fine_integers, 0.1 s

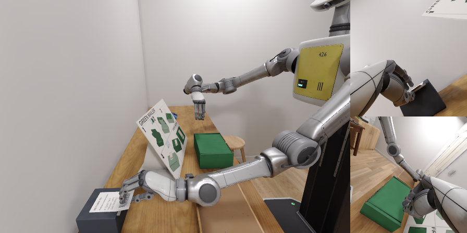R 606 -120 174, 0 17 -98, -1 98 17, 0, tips 18 45 134, 25 55 136, 6 54 135, -11 56 132. L 895 356 88, 82 1 -57, -57 0 -82, 11, tips 16 -36 134, 25 -64 135, 6 -64 136, -12 -63 132. Base. Camera 739 763 468, 1 -95 -31, -100 0 -4
60615,-12017,17369,-225,31290,2738,0,1759,4464,13387,2499,5544,13576,630,5412,13475,-1123,5562,13155,89515,35588,8805,-16461,16336,-8514,1120,1625,-3642,13389,2471,-6405,13515,642,-6358,13552,-1168,-6323,13158,0,0,0

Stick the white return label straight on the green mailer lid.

60650,-12023,17341,-225,31291,2730,0,1784,4815,13286,2398,5230,13468,709,5388,13456,-1124,5554,13156,89277,35664,8948,-16462,16342,-8504,491,1625,-3942,13489,2471,-6005,13615,642,-5858,13552,-1168,-5723,13158,-3,-1,-4
